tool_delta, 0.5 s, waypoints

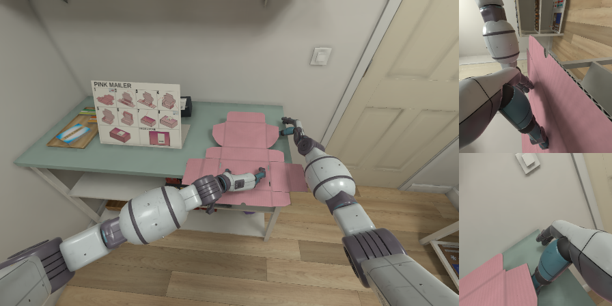R 260 653 799, -69 41 59, 62 -8 78, 119, tips 21 -14 152, 30 130 153, 6 131 154. L 64 668 508, 10 52 85, -99 6 9, 119, tips 18 14 151, 28 -130 153, 6 -130 155. Base. Head 6 47. Camera 1484, 0 73 68, 100 0 0

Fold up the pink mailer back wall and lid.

R509487502510505494500t502500500i500500500m500499501 L508502506500501500500t510498501i506501501m500500500 B500500500
